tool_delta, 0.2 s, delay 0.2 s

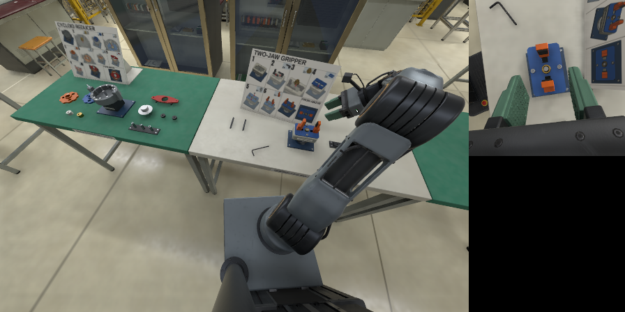R 383 447 476, -63 75 21, 23 -8 97, 50. Base. Camera 661, 0 86 51, 100 0 0

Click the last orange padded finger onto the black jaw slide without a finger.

R501504462486491494501 B500500500
